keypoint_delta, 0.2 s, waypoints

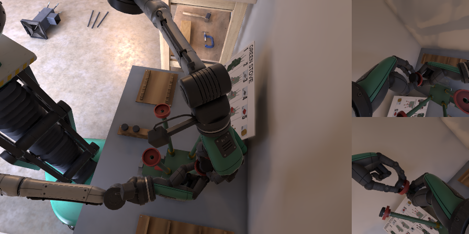R 79 537 175, 65 -5 76, 75 20 -63, 0, tips 16 48 121, 24 54 126, 6 45 120, -10 43 56, -22 42 51. L 81 485 154, -10 98 17, -61 -20 76, 22, tips 18 -28 124, 25 -65 125, 5 -65 125, -9 -40 59, -21 -40 53. Base. Camera 883, 2 87 49, 100 -2 0

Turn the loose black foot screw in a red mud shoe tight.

R492502489502500499502500499t504532479i494477488m499491494r500500500l500500500 L499500498520506487477496514t499462482i496522492m500519491r500499498l500499499 B500500500
